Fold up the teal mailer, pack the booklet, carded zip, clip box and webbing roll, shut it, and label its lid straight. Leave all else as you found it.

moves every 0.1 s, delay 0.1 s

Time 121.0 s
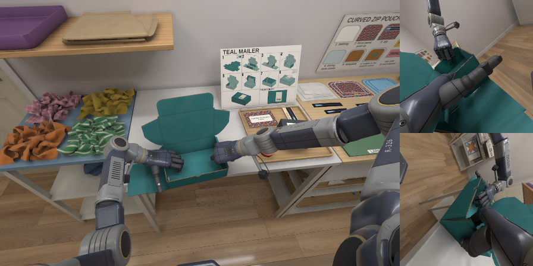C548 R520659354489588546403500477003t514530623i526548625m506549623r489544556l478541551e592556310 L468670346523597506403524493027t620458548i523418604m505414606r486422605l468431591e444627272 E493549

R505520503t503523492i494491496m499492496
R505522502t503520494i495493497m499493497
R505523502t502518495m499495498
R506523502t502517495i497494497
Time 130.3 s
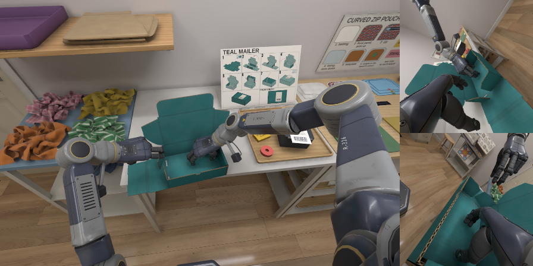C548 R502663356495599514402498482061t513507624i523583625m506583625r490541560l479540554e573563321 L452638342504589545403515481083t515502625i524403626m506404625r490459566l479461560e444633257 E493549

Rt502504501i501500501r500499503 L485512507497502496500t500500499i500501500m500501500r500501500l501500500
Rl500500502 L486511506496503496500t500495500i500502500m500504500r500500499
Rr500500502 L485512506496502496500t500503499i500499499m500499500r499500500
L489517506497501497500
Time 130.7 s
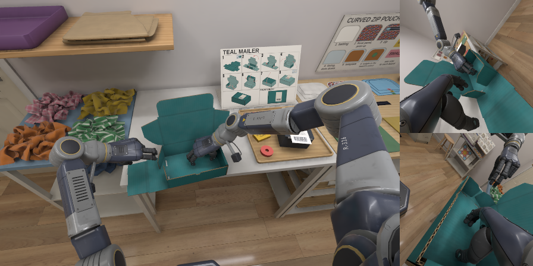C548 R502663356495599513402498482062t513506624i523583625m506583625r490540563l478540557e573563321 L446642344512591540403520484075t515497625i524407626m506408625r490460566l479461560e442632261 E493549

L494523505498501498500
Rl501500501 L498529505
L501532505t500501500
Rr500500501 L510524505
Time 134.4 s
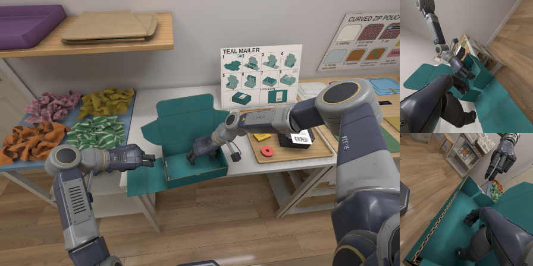C549 R502663355496599513402498482059t515509624i524584625m506583625r490541565l479540559e573562319 L448641335512590542403520484050t515485624i524420625m506419625r490460564l478461558e443633254 E493549

R501509499 L495498471514496509500r500500501l501500501
R501511499 L495499472514497509500
R501513499 L494500473514496509500
R502515499 L494501474514496509500
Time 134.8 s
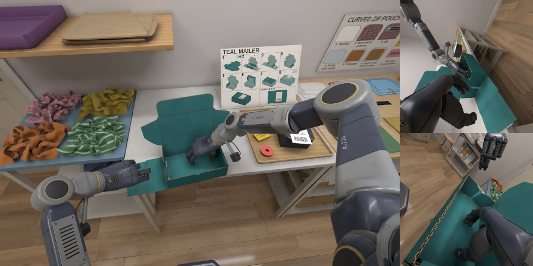C548 R501663356496599513402498483059t514509624i524583625m506583625r490541565l479540559e573562320 L444640324497579561402510482052t515487624i524420625m506420625r490460566l479461560e446635234 E493549

L495500474514497509500
L494502476514497508500
L492509479513497507500
L489519482511497506500
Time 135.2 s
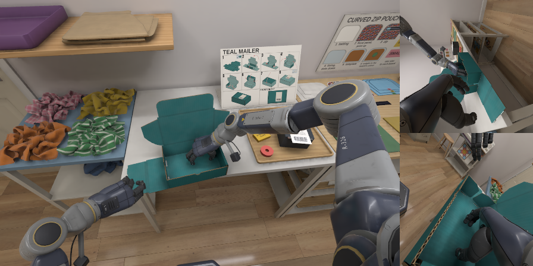C548 R501663356496599513402498483059t514508624i524583625m506583625r490541565l479540559e573563320 L441640313484563576403502478052t515487624i524420625m506420625r490460566l479461560e452629209 E493549

L485532487509499505500
L482542492508500503500
L483545494507500502500
L486544497505500502500
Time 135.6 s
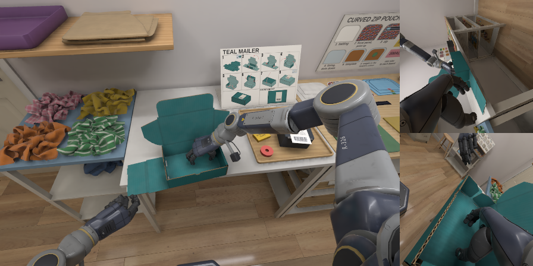C548 R501663356496599513402498483059t514509624i523583625m506583625r490541565l479540559e573563320 L434654308479550584403500476052t515487624i524420625m506420625r490460566l479461560e457622197 E493549

L492542503503500501500
L496534510
L496518518
L495505524
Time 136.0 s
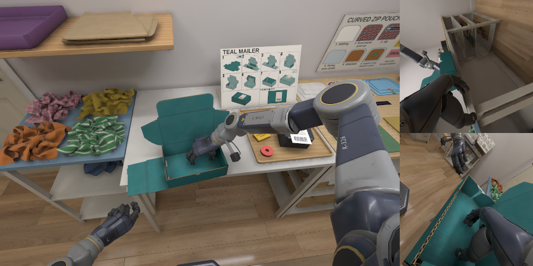C548 R501663356496599513402498483059t514509624i523583625m506583625r490541565l479540559e573563320 L430670310479546586403500476052t515487624i524420625m506420625r490460566l479461560e457624201 E493549

L494501525
L495498522
L498493512
L500486504
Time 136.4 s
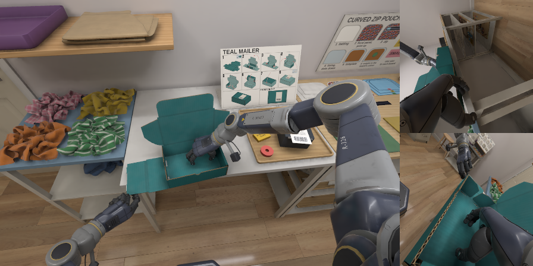C548 R501663356496599513402498483059t514508624i524583625m506583625r490541565l479540559e573562320 L428670319479546586403500476052t515487624i524420625m506420625r490460566l479461560e454629209 E493549

L500476501499501499500
L501468502498503498500
L504466507497506496500m500499500
L508468511496509494500
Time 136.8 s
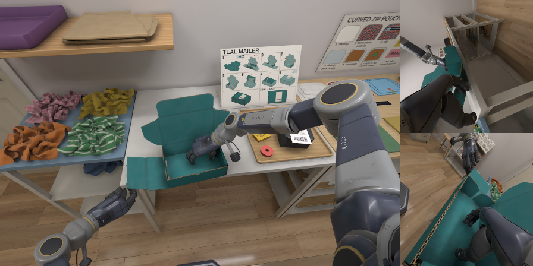C548 R501663356496599513402498483059t514508624i524583625m506583625r490541565l479540559e573563320 L429658319483549586402502479052t515487624i524420625m506420625r490460566l479461560e453629209 E493549

L512470515496510492500
L514472518496510491500
L516476521495511491500
L519479522494510491500
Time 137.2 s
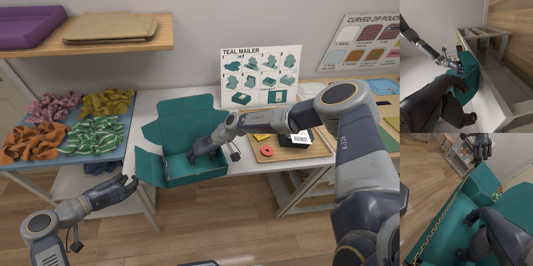C548 R501663356496599513402498483059t514508624i524583625m506583625r490541565l479540559e573563320 L435645325502555584401512494052t515487624i524420625m507419625r490460566l479461560e450633222 E493549

L522482522494508492500
L524485522494507492500
L527488521493506493500m499500500
L529491520493505494500
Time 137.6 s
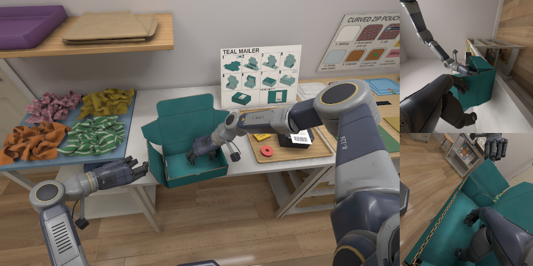C548 R501663356496599513402498483059t514508624i524583625m506583625r490541565l479540559e573562320 L446637334519561577403525505052t515487624i524420625m506419625r490460566l479461560e447635237 E493549

L531494517492503495500
L527497513493501497500
L514499507
Lm501499500
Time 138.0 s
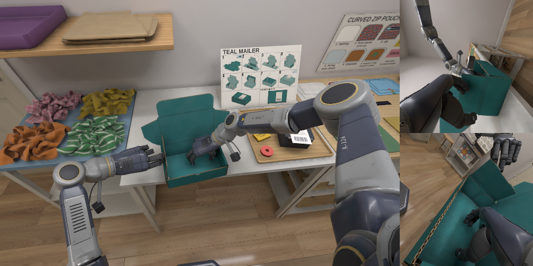C548 R501663356496599513402498483059t514508624i524583625m506583625r490541565l479540559e573562320 L458635339526567569405531506052t515487624i524420625m506420625r490460566l479461560e446635245 E493549

L500501501
hold
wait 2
L501501500
hold
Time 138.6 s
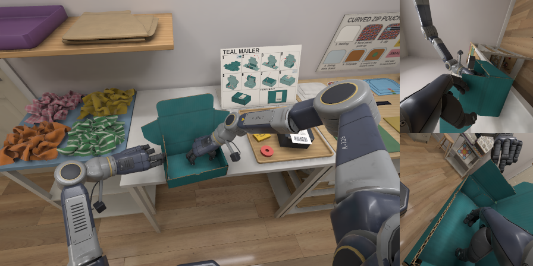C548 R501663356496599513402498483059t514508624i524583625m506583625r490541565l479540559e573562320 L458635339526567569405531506052t515487624i524420625m506420625r490460566l479461560e446635245 E493549

hold
L503501501499500500500
L512504505496500499500
L521509509494501498500
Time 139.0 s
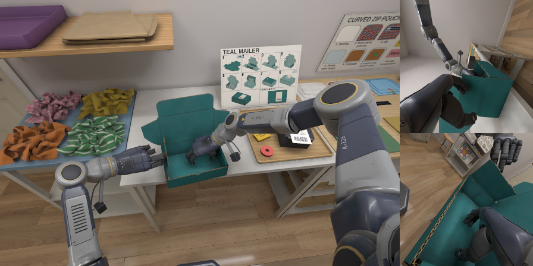C548 R501663356496599513402498483059t514508624i524583625m506583625r490541565l479540559e573562320 L459635339526568569405531505052t515487624i524420625m506420625r490460566l479461560e446635244 E493549

L523515510493500498500
L521521509493500498500
L516523506493500498500
L512523502493500498500i501496501
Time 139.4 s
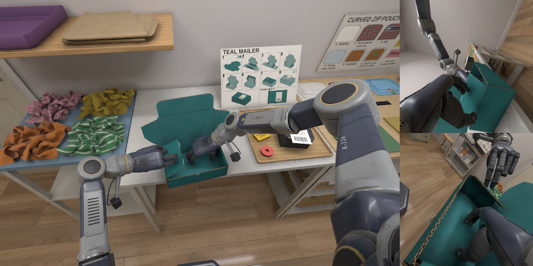C548 R501663356496599513402498483059t514508624i524583625m506583625r490541565l479540559e573563320 L469642342529574561406535502051t515487624i523422625m507419625r490460566l479461560e446635246 E493549

L509520497493499500500
L506517495493498503500
L505516497493495507500
L504515502493493511500t501498500i500499500m500501500
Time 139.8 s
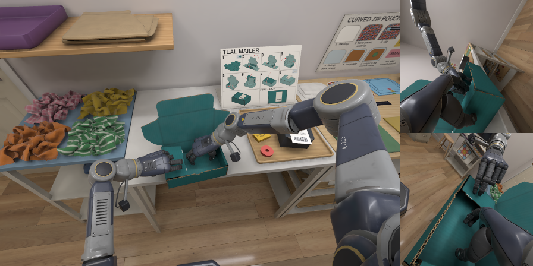C548 R501663356496599513402498483059t514508624i524583625m506583625r490541565l479540559e573562320 L472651340526581553406533496055t515488624i524418626m507419625r490460566l479461560e446635244 E493549

L503513504495493513500t501493500i500502500m500503500r500500499l500500499
L503511504496493513500t501491499i500504499m500504499r500500497l500500497
L502507503498495508500
Li500504500m500502500r500500497l501500497
